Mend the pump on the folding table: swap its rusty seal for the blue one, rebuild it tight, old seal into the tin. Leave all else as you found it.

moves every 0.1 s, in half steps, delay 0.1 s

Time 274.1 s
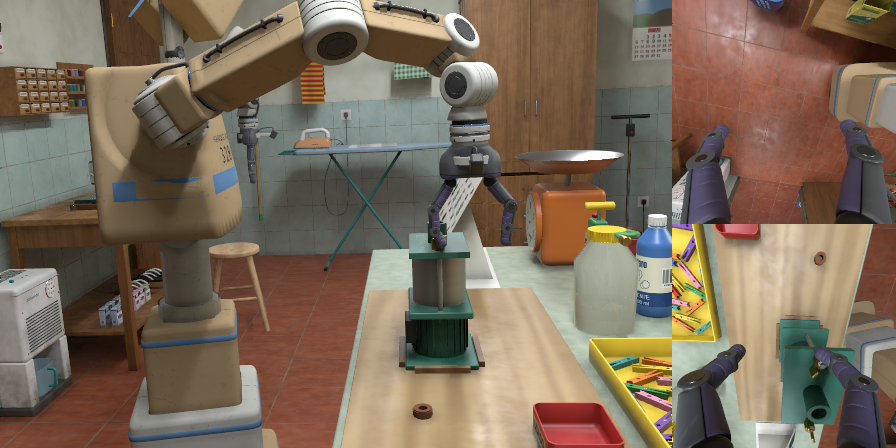C511 R549557510500600500401500510082t500446646i500545647e498474492 L432559766500600500516500401126t500575646i500426647e437467712

Ri500510499
Ri500509499
Ri500508499
Ri500506499
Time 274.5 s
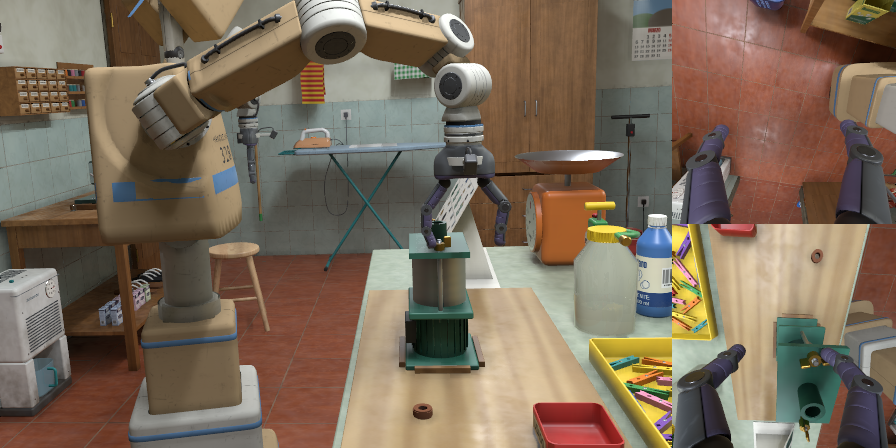C511 R548557511500600500400500510091t500447646i500554647e498474491 L432559766500600500516500401126t500575646i500426647e437467712

hold
hold
R495498511i500502499
R495498521i500501499e504494517
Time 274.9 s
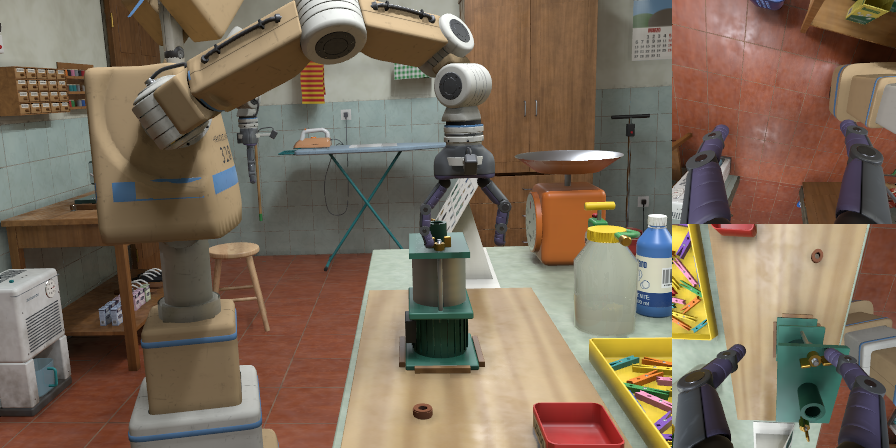C511 R548557511500600500400500510093t500447646i500556646e498474492 L432559766500600500516500401126t500575646i500426647e437467712

R501498529
R509496529i500500499
R519498523i500499500
R525498514i500497501
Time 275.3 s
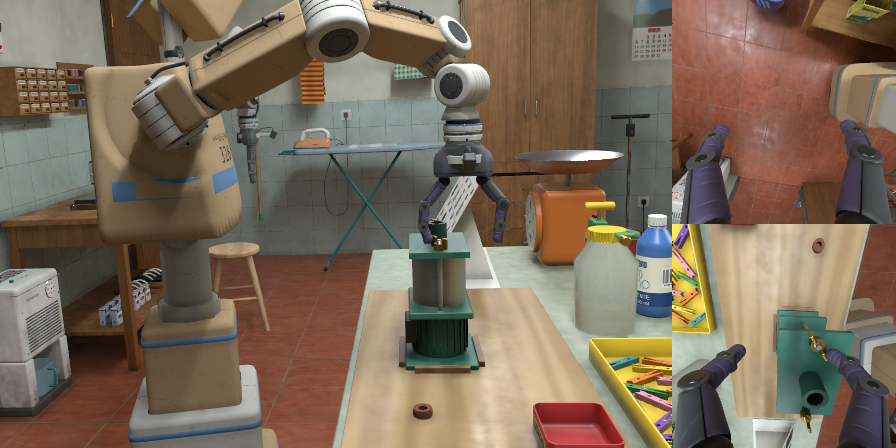C511 R549557517500600500400500510095t500447646i500558645e499474497 L432559767500600500516500401126t500575646i500426647e437467712

R526500502i500495502
R527498492i500493502
R523498481
R516498475i500491501
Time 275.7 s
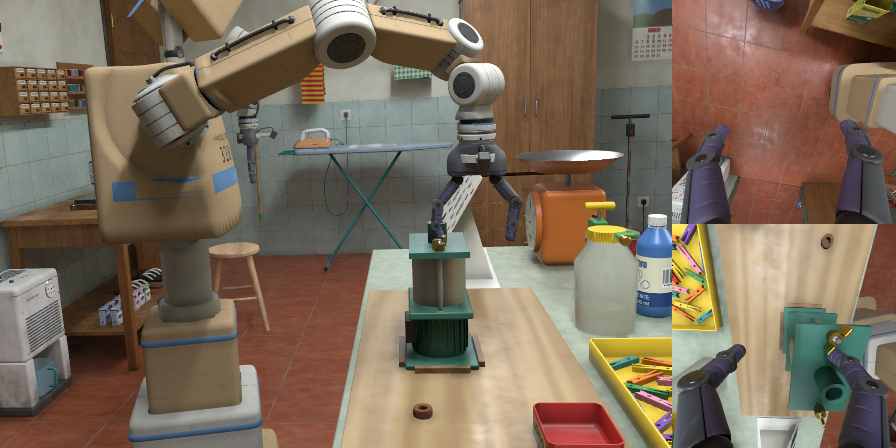C511 R555557516500600500401500510095t500447646i500558646e502476504 L432559767500600500516500401126t500575646i500426647e437467712

R506500468i500491501
R496500466i500491501
R485500468
R476500471
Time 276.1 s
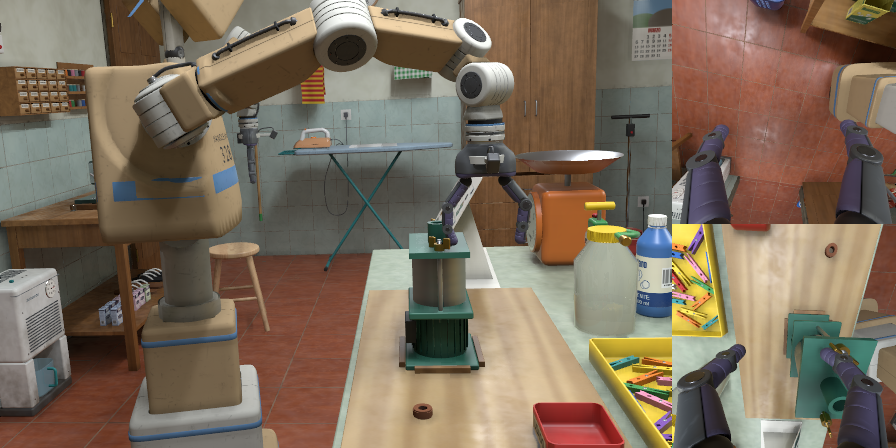C511 R555558511500600500401500510085t500447646i500548647e501476500 L432559767500600500516500401126t500575646i500426647e437467712

R470498480
R466498488i500503500
R467498500i500505499
R470500511i500507499
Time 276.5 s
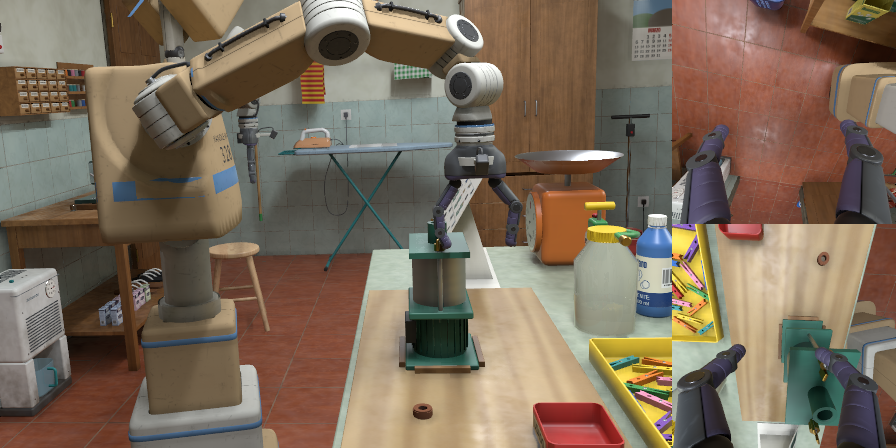C511 R550557509500600500401500510082t500446646i500545647e498474493 L432559766500600500516500401126t500575646i500426647e437467712

R476500521i500509499
R484498523i500510499
R490490514i500510499
R494484501
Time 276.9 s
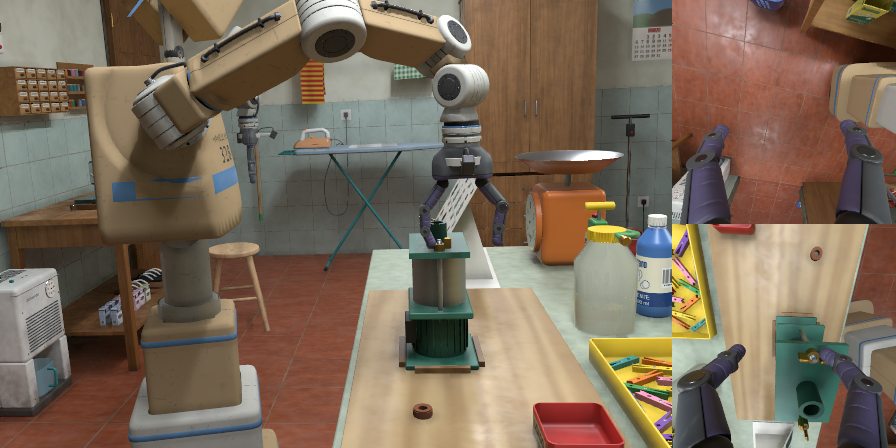C511 R547557512500600500400500510090t500446646i500553647e497474492 L432559766500600500516500401126t500575646i500426647e437467712

R495486495i500505499
hold
Ri500498500
Ri500496501
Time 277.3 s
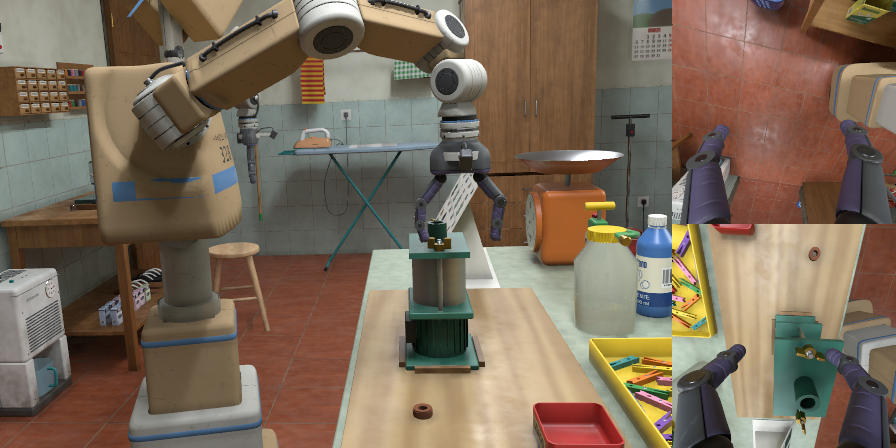C511 R546556512500600500400500510094t500447646i500557646e497473491 L432559766500600500516500401126t500575646i500426647e437467712

R499494498i500496501
R499480498
R496464501500498500500
R490458514500486500500
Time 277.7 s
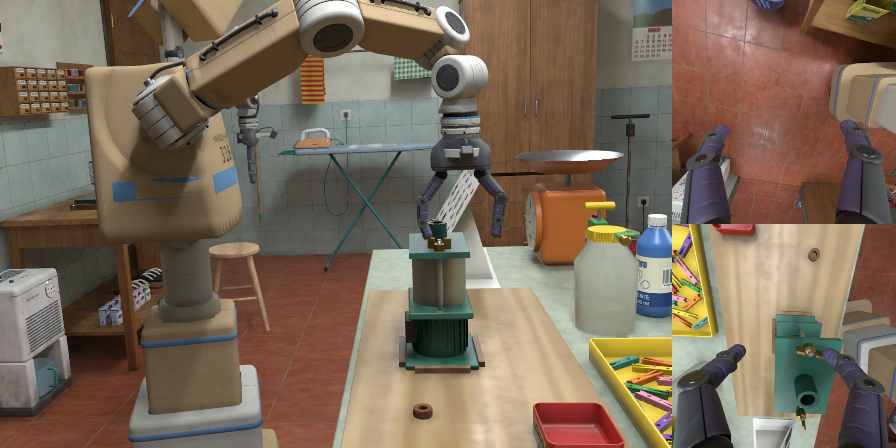C511 R546552512500600500400500509090t500447646i500553647e496471492 L432559766500600500516500401126t500575646i500426647e437467712

R484464531500474500500
R481476543500464500500
R478490546500462500500
R478498548500460500500
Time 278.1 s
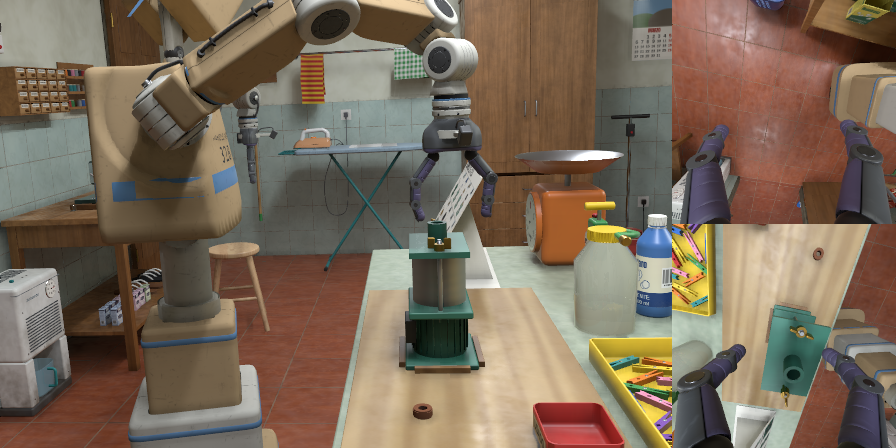C511 R543547520500600500401500487090t500447646i500553647e495467495 L432559767500600500516500401126t500575646i500426647e437467712

R478498548500460500500
R478498548502460500500
R478498546502462500500
R478498546502462500500
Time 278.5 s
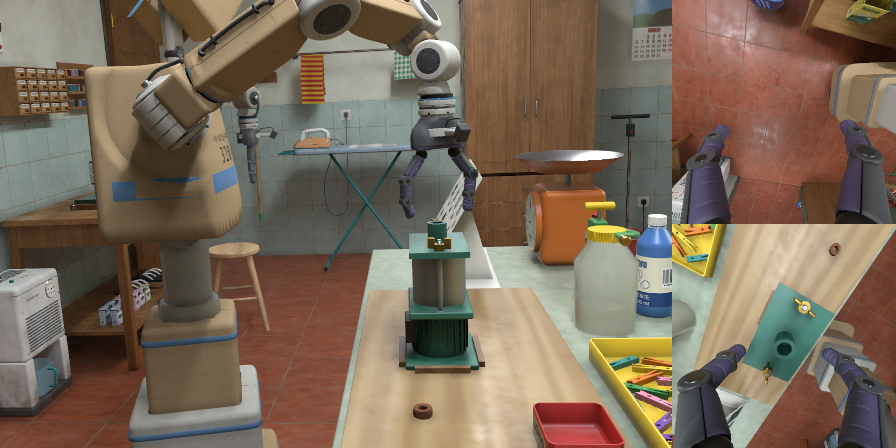C511 R539547532500600500410500457090t500447646i500553647e495465499 L432559766500600500516500401126t500575646i500426647e437467712

R478498546500460500500
R480498540500466500500e499490531
R484498533500472500500
R489498518502484500500
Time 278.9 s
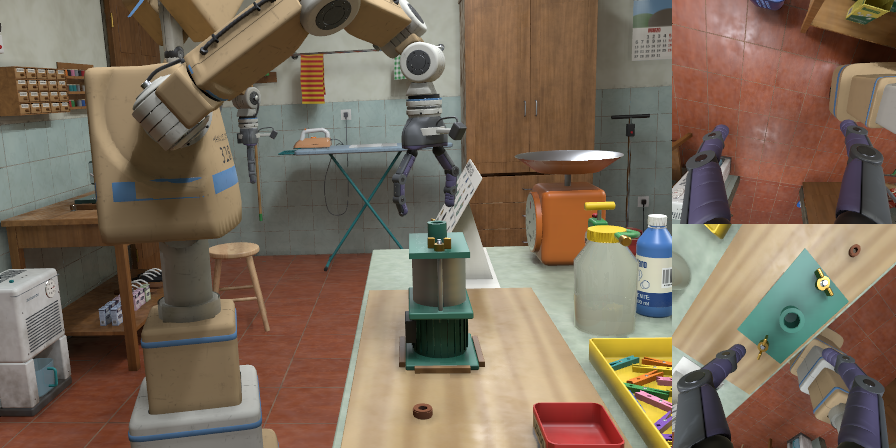C511 R536547540500600499421500439090t500447646i500553647e495463504 L432559767500600500516500401126t500575646i500426647e437467712

hold
hold
hold
R496508491
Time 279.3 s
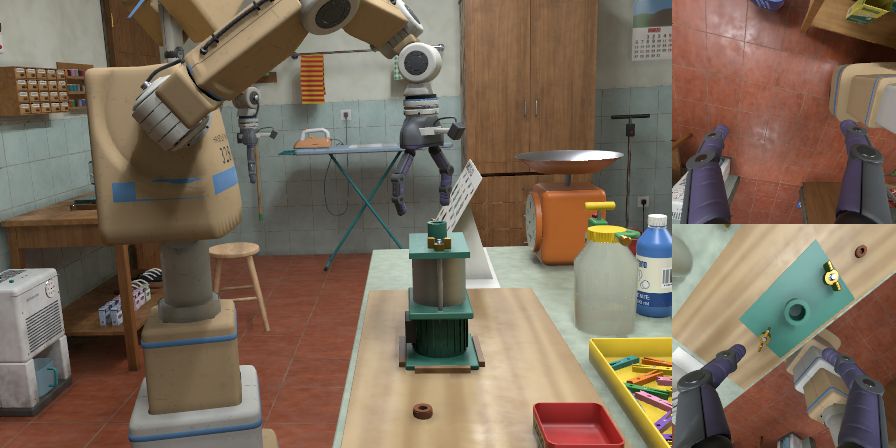C511 R535548541500600500423500437090t500447646i500553647e495463504 L432559766500600500516500401126t500575646i500426647e437467712

R496518484
R494528482
R496532484
R496530491
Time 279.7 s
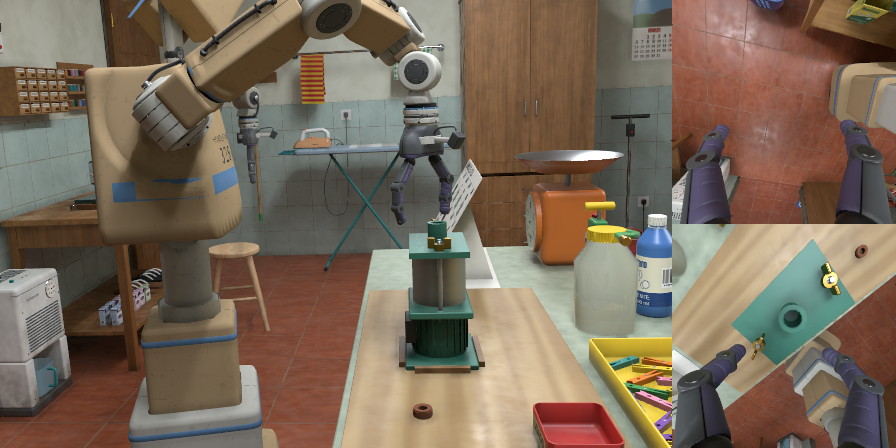C511 R535553538500600500422500437090t500447646i500553647e496466501 L432559766500600500516500401126t500575646i500426647e437467712

R498524493
R496514484
R494504474
R489496470e498510473
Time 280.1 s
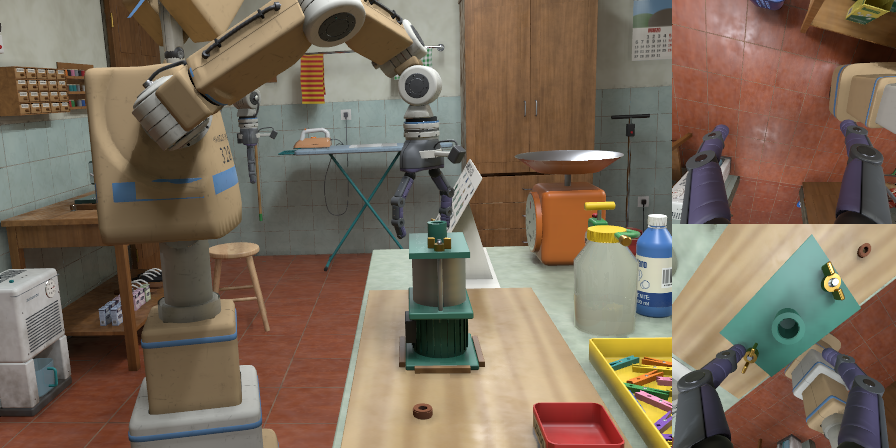C511 R535557535500600500422500437090t500447646i500553647e496468498 L432559767500600500516500401126t500575646i500426647e437467712

R482498473
R474500481
R469498490
R468496503t500504500
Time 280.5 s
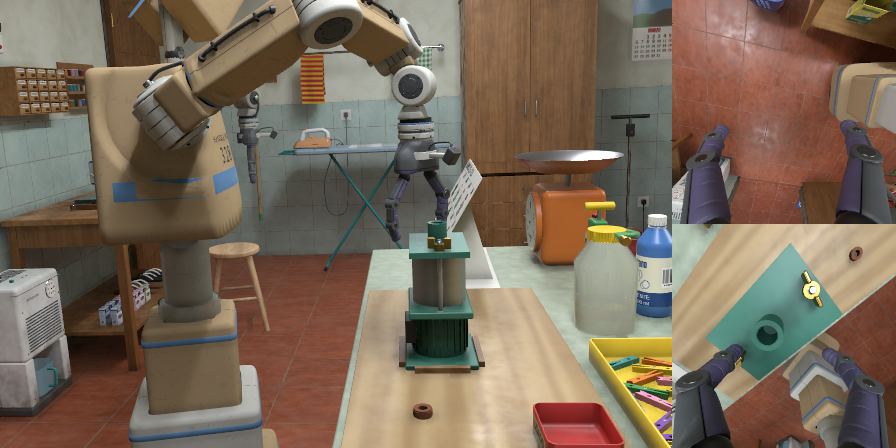C511 R531557532501600500422501437093t500444646i500553647e495469493 L432559766500600500516500401126t500575646i500426647e437467712

R470498513
R476498521t500504500
R485498527t500503500
R496498532
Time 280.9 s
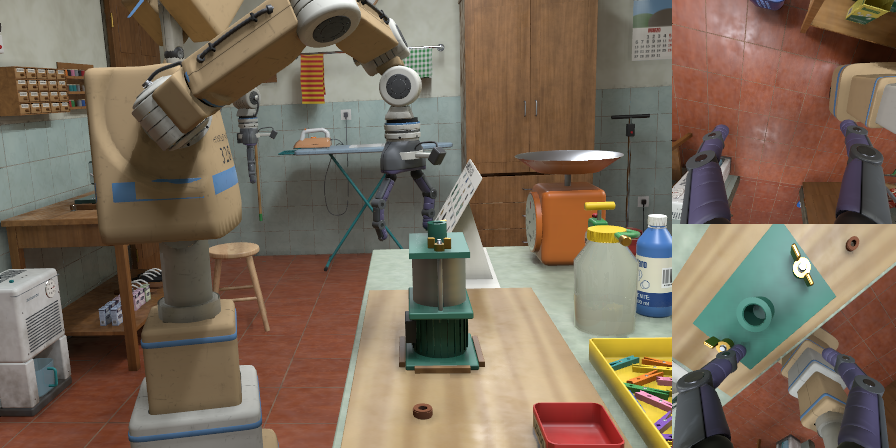C511 R526556537500600500422500437087t500450646i500553647e495468494 L432559766500600500516500401126t500575646i500426647e437467712

R505500528
R515500522t500498500
R521498515t500496500
R526498504t500495500
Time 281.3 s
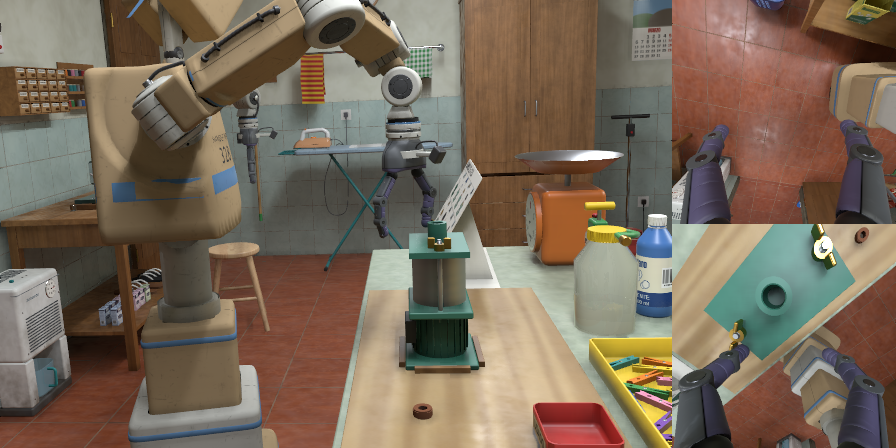C511 R529557541500600500422500437085t500451646i500553647e497469499 L432559766500600500516500401126t500575646i500426647e437467712

R528498495t500494500
R525498483t500493500
R521498474
R512498466t500496500
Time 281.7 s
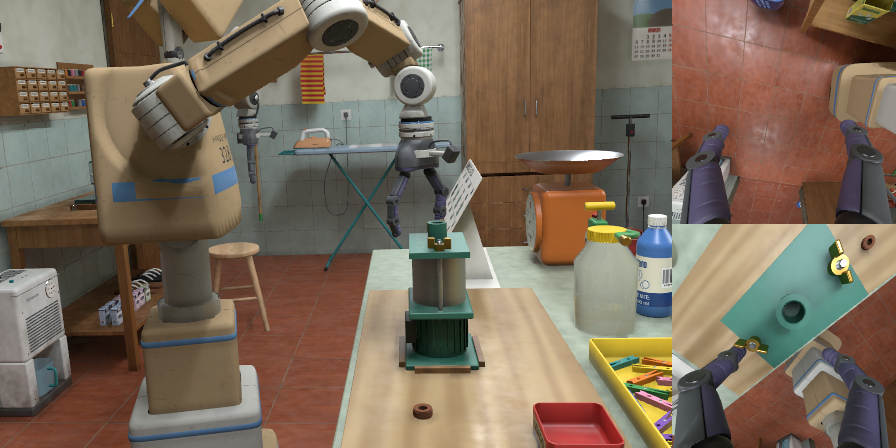C511 R534557539500600500423500436092t500445646i500553647e498470500 L432559767500600500516500401126t500575646i500426647e437467712

R503498464
R490498467
R480498470t500503500
R475498477t500504500
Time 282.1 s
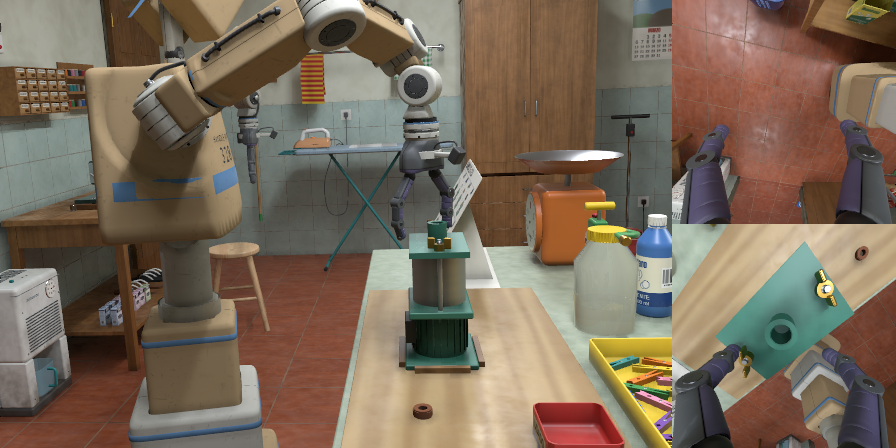C511 R533557533500600500423501437096t500441646i500553647e496470495 L432559766500600500516500401126t500575646i500426647e437467712

R470498487t500506500
R467498500t500506500
R469498509t500507501
R477498519
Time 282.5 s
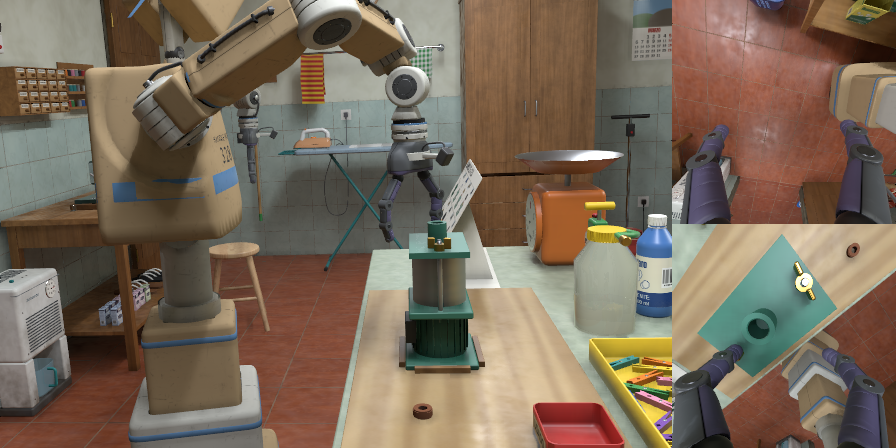C511 R528557533501600500422501437091t500446646i500553647e495469492 L432559766500600500516500401126t500575646i500426647e437467712

R483498527t500504500
R492500531t500502500
R501500531
R512498526t500498500
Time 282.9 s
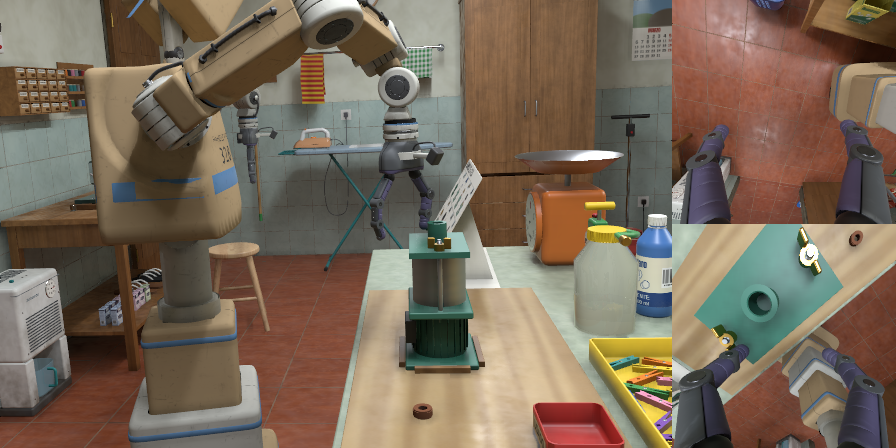C511 R526557539500600500422500437085t500451646i500553647e496469496 L432559766500600500516500401126t500575646i500426647e437467712

R520498517t500496500
R525498506t500495500
R528498496t500494500
R526498486t500493499
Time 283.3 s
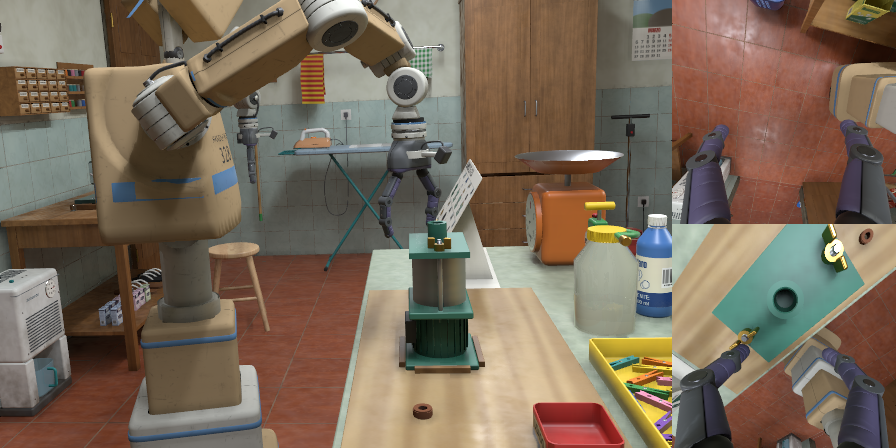C511 R532557541500600500423500437087t500449647i500553647e498470500 L432559767500600500516500401126t500575646i500426647e437467712

R522500477t500493499
R514500468
R505498464e495494488
R492498465
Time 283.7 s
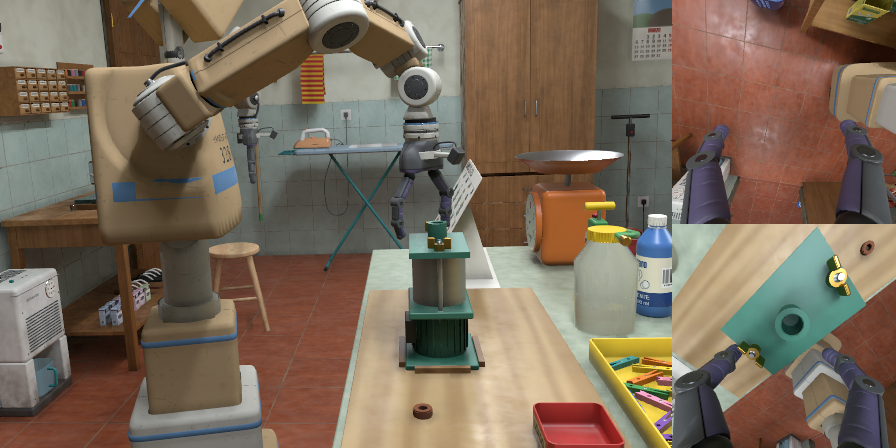C511 R535557536500600500423500437095t500442645i500553647e498470499 L432559766500600500516500401126t500575646i500426647e437467712

R485498470t500502500
R477498476t500504501
R471498483t500505501
R468498496t500507501
